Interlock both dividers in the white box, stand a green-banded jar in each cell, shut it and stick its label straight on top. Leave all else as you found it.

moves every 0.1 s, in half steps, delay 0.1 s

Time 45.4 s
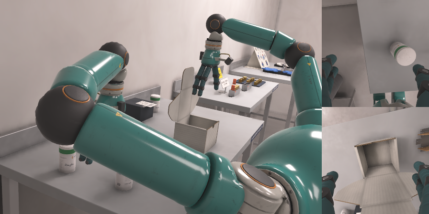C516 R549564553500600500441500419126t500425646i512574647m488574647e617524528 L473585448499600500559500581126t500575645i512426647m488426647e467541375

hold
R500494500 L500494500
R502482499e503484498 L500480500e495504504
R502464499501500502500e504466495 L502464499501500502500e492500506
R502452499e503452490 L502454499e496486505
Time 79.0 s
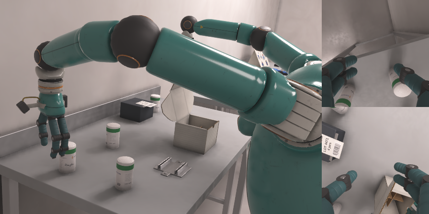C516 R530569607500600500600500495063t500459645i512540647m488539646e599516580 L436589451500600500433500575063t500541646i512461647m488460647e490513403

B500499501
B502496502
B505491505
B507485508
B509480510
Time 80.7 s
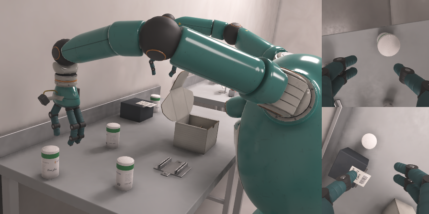C516 R507569642500600500599500511063t500459645i512540647m488539646e581516624 L440589473500600500422500563063t500541646i512461647m488460647e501513432

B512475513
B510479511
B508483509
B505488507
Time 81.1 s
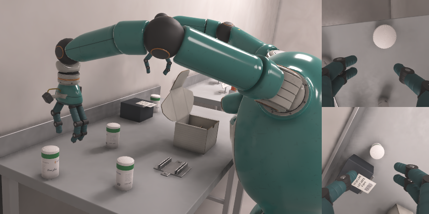C516 R501569649500600500599500515063t500459645i512540647m488539646e575516635 L440589478500600500420500560063t500541646i512461647m488460647e503513440

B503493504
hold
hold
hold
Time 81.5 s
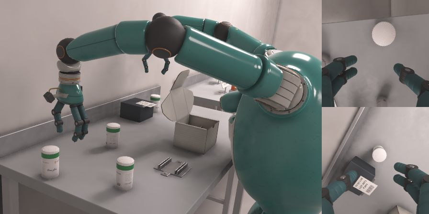C516 R499569651500600500599500516063t500459645i512540647m488539646e573516639 L440589479500600500419500559063t500541646i512461647m488460647e503513443

hold
hold
L477500485
L455500467500502500500
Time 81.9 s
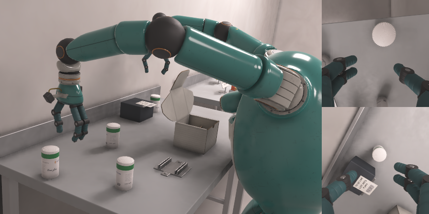C516 R499569651500600500599500516063t500459645i512540647m488539646e573516639 L440589478500600500419500559063t500541646i512461647m488460647e503513443

L450502461500504500500
L453500466
L472498479
hold
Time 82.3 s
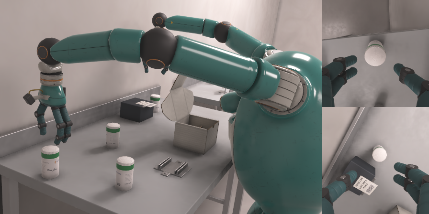C516 R499569651500600500599500516063t500459645i512540647m488539646e573516639 L430589471500600500420500560063t500541646i512461647m488460647e500520447

hold
L500500500
R500504500 L500504500
R503522500 L500524500
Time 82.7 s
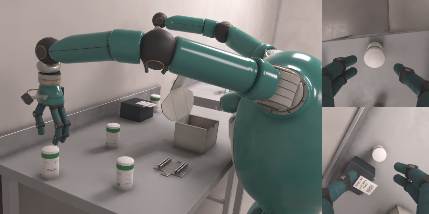C516 R499569651500600500599500516063t500459645i512540647m488539646e573516639 L429589470500600500420500560063t500541646i512461647m488460647e500520448

R507544502500502500500 L500544500
R508564504 L500548500t500496500i500503500m500503500
R511576504500502500500 L500540500t500497500
R510568502500502500500 L498522501t500495500i500505500m500505500
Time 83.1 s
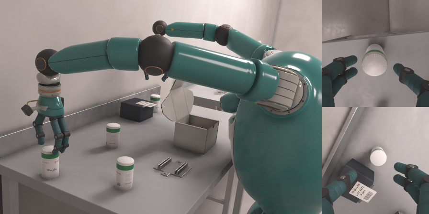C516 R501580651500600500599500515063t500459645i512540647m488539646e574519641 L429597470500600500420500560060t500539646i512462647m488461647e499524448

R507550502500502500500 Lt500495500i500505500m500505500
R504526502 Lt500495500i500505500m500505500
R503510500 L502500499t500495500i500505500m500505500
Lt500495500i500506500m500505500
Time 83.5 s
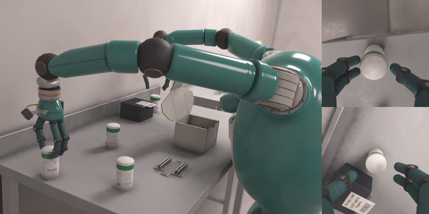C516 R502589651500600500599500514063t500459645i512540647m488539646e576523643 L429599470500600500420500560049t500534646i512467647m488467647e499525448

Lt500495500i500506500m500505500
Lt500495500i500506500m500505500
Lt500498499i500502499m500501499
Lt500493498i500505498m500504499
L500496500t500489497i500508498m500507498
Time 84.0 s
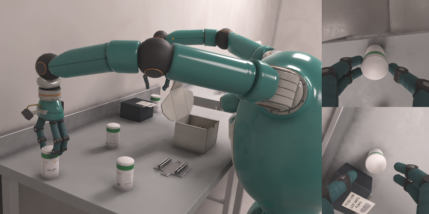C516 R502589651500600500599500514063t500459645i512540647m488539646e576523643 L429599470500600500420500560043t500531646i512471647m488470647e499525448

L501474502t500488497i500509498m500508498
L509452505500498500500m500508498
L538452521503492500500i500510498
L567464533504486502500
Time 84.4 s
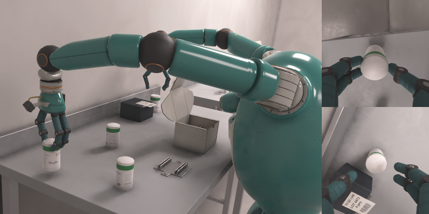C516 R502589651500600500599500514063t500459645i512540647m488539646e576523643 L431592471499600500419499559041t500529645i512471647m488471646e500522447

L587470542504482502500e537430451
L603470549504480502500
L614470556505478503500
L618470561507476502500
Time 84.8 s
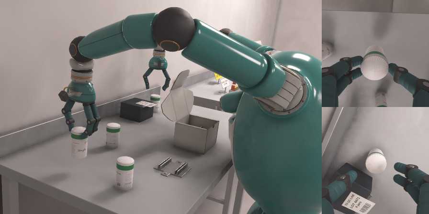C516 R502589651500600500599500514063t500459645i512540647m488539646e576523643 L451586481496600503412495547041t500529645i512471647m488471646e507507436

L617472559507476502500
L615472558507476502500
L617470559507476502500e530456496
Re500496497 L617470559507476502500e530452508
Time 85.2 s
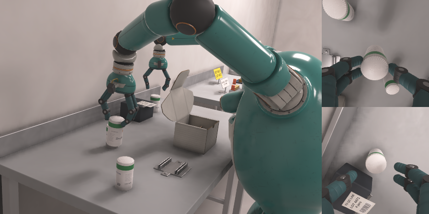C516 R502589651500600500599500514063t500459645i512540647m488539646e576523643 L476579495492599508405490530041t500529645i512471647m488471646e516497430

L617470559507476502500
L617476556506476501500
L614468559505476503500e516466531
L614470559505476503500
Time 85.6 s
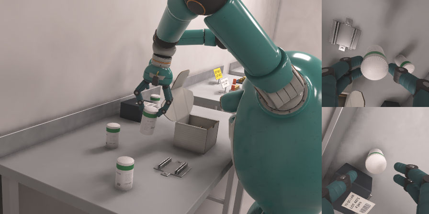C516 R502589651500600500599500514063t500459645i512540647m488539646e576523642 L501573508487598511402485513041t500529645i512471647m488471646e522487433

L612476563507476502500
L608478574507476502500
L602492582507476502500e517460605
L594500588507476502500e515474618
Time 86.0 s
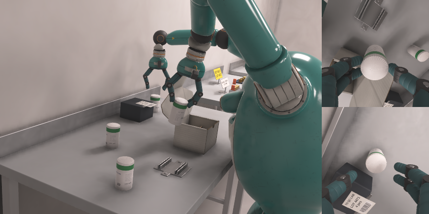C516 R502589651500600500599500514063t500459645i512540647m488539646e576523643 L525568523481597513402482494041t500529645i512471647m488471646e527476448

L584506592507476502500e514486623
L570510590507478502500
L536514572506484501500
L493518548
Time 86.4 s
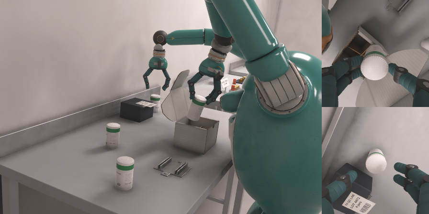C516 R502589651500600500599500514063t500459645i512540647m488539646e576523643 L542570543477596514405480478041t500529645i512471647m488471646e532472474

L471516524
hold
L494500502
L500498500
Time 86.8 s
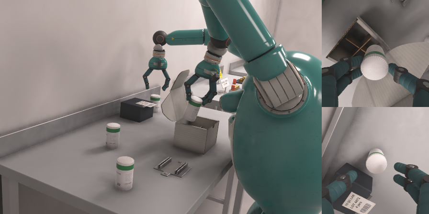C516 R502589651500600500599500514063t500459645i512540647m488539646e576523643 L539572547477596514405481476041t500529645i512471647m488471646e531474481

hold
hold
hold
R499500498
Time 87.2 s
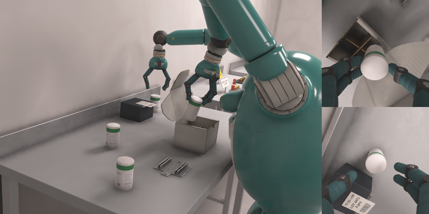C516 R502589651500600500599500514063t500459645i512540647m488539646e576523643 L539572547477596515405481476041t500529645i512471647m488471646e531474481

R499500498
hold
L499500498
hold
L500502500
L495516504500502500500
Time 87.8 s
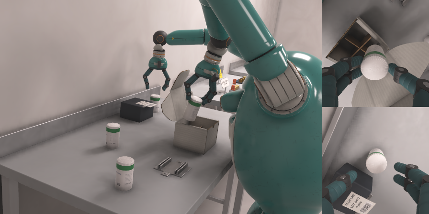C516 R502589651500600500599500514063t500459645i512540647m488539646e576523642 L538572547477596515405481476041t500529645i512471647m488471646e530474480

L492534506
L492550506
L497560505500500497500
L494562508496500493500
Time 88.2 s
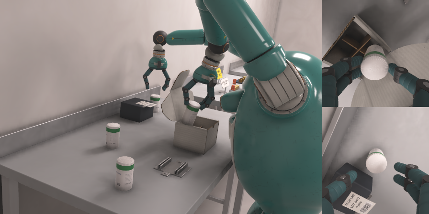C516 R502589651500600500599500514063t500459645i512540647m488539646e576523642 L537579548477596515405481477041t500529645i512471647m488471646e529477485

R500500500 L491558510494500489500
L491550510495500491500
L494538508498500491500e483528517
L497530505498500491500e483526511
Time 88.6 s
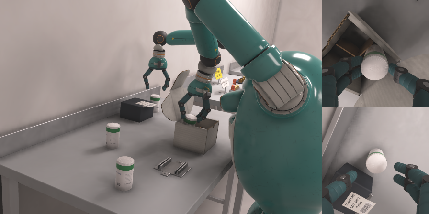C516 R502589651500600500599500514063t500459645i512540647m488539646e576523642 L536592550483598511404486477041t500529645i512471647m488471646e523485492

L497526505496500493500t500491498i500507499m500506499e486524512
L500516503t500497500i500502500m500502500
Lt500501500i500499500m500499500
Lt500502500i500498500m500498500
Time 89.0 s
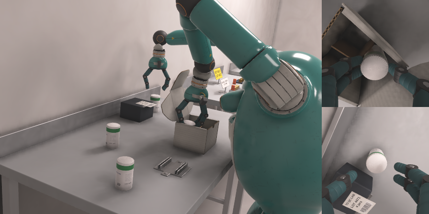C516 R502589651500600500599500514063t500459645i512540647m488539646e576523642 L535597551488599509403491478042t500530646i512471647m488471646e521490494

Lt500503500i500497500m500497500
hold
Lt500501500m500499500
hold
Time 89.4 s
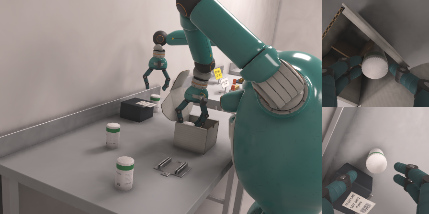C516 R502589651500600500599500514063t500459645i512540647m488539646e576523642 L535597551488599509403491478048t500533646i512468647m488468646e521490494

Lm500501500
hold
L503496500
L504482499
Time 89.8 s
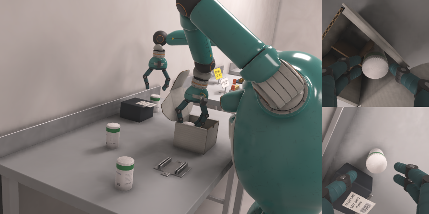C516 R502589651500600500599500514063t500459645i512540647m488539646e576523642 L535597551488599509403491478048t500533646i512468647m488468646e521490494

L506464495500502500500t500504500i500496500m500497500
L512452477499508498500t500508500i500492500m500492500
L513452456497516500500
L481462430496532498500
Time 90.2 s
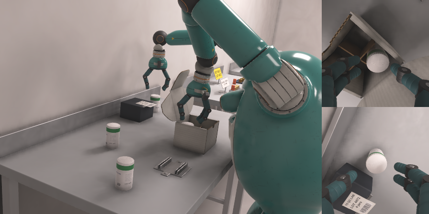C516 R502589651500600500599500514063t500459645i512540647m488539646e576523642 L537590549489599509402491480054t500537646i512464647m488466646e522486489

L444474411496546498500
L425482404493554498500
L417484410493558498500m500499500
L405492436493560498500e478538399
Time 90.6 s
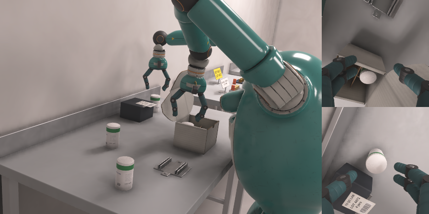C516 R502589651500600500599500514063t500459645i512540647m488539646e576523642 L528584531492599509401491511063t500541646i512460647m488461646e515487464

L391500466493562501500e480540441
L382508499493562501500e471548487
L379514523494558499500e468548521
L379518533494556499500
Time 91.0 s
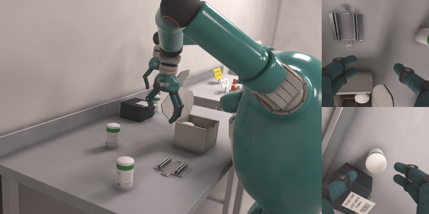C516 R502589651500600500599500514063t500459645i512540647m488539646e576523643 L505583522497600506416494554063t500541646i512460647m488460646e509497450

L383516535496556501500
L389516532496554501500
L399514532496548501500
L420512525496538501500
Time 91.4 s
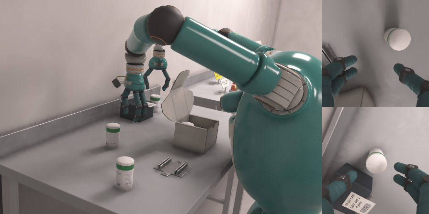C516 R502589651500600500599500514063t500459645i512540647m488539646e576523643 L479587528500600502444498583063t500541646i512460647m488460646e503508459

L446510519498528501500
L472504510500514503500
hold
hold
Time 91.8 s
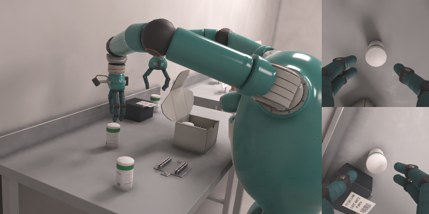C516 R502589651500600500599500514063t500459645i512540647m488539646e576523643 L466589532501600500463501593063t500541646i512460647m488460646e500515468

hold
hold
hold
L497522500
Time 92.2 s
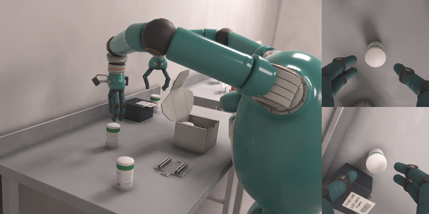C516 R502589651500600500599500514063t500459645i512540647m488539646e576523643 L466589532500600500463500593063t500541646i512460647m488460646e500515468

L496544501t500497500i500503500m500503500
L496552501t500496499
L497542500t500497500i500503500m500503500
L500522500t500495500i500505500m500505500
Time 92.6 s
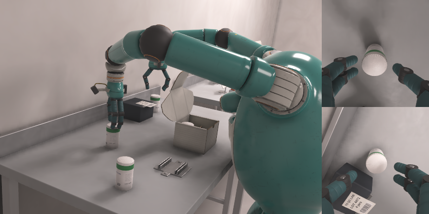C516 R502589651500600500599500514063t500459645i512540647m488539646e576523643 L465597532500600500463500593058t500538645i512462647m488463646e499519469

L500508500t500495500i500505499m500505500
L500500500t500495500i500505500m500505500
Lt500495500i500505500m500505500e501492502
Lt500495500i500505500m500505500
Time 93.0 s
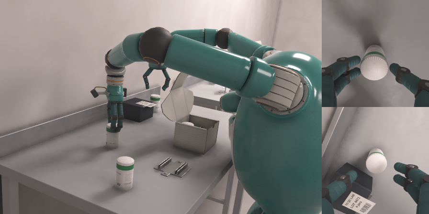C516 R502589651500600500599500514063t500459645i512540647m488539646e576523643 L465599532500600500463500593048t500533645i512467647m488468647e499521469

Lt500495500i500505500m500505500
Lt500501500i500505500m500499500
Lt500497499i500502499m500502499
Lt500492498i500504499m500505499
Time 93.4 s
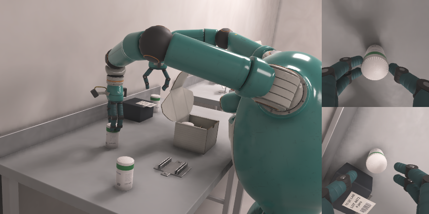C516 R502589651500600500599500514063t500459645i512540647m488539646e576523643 L465599532500600500463500593044t500531646i512471647m488470647e499520469

Lt500487497i500507498m500509498
hold
Li500509498
Lm500509498
hold
Lt500489497
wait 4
L500496500
L502474499
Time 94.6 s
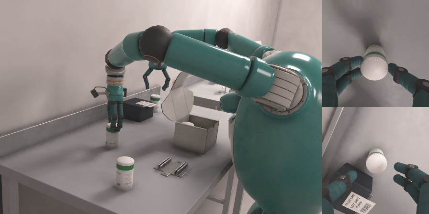C516 R502589651500600500599500514063t500459645i512540647m488539646e576523643 L465599532500600500463500593041t500529645i512471646m488470646e499520469

L510450497
L545442486501500504500
L583444475502500506500
L604446466504500507500
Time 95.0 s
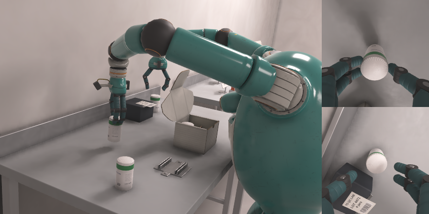C516 R502589651500600500599500514063t500459645i512540647m488539646e576523643 L470591531499600500463499593041t500529645i512471646m488470646e501513465

L614448462504500507500
L617448463504500507500e538438440
L617448465502500506500e540442451
L619450471502500506500e539448462
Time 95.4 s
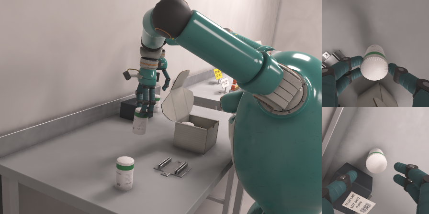C516 R502589651500600500599500514063t500459645i512540647m488539646e576523643 L493579523492600504463494593041t500529645i512471646m488470646e507500451

L619456484502500506500e537450485
L612466522502500509500
L605478561502500509500
L596494587502500506500
